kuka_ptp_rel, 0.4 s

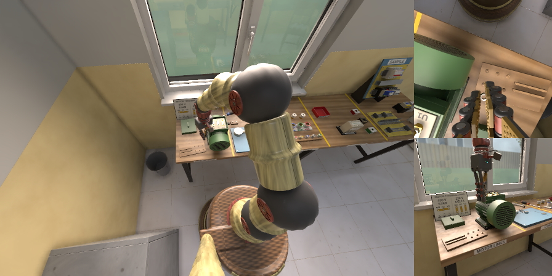R joints -17 8 33 100 0 39 -8, 516 150 194, 0 0 -100, -42 91 0, 6. Torso joints 254. Camera 44 186 950, 51 -6 -86, -11 -99 0

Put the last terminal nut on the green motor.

PTP_REL {A1 4.97, A2 0.02, A3 -3.16, A4 -3.15, A5 -0.13, A6 6.40, A7 -50.29}
GRIP(0.0)
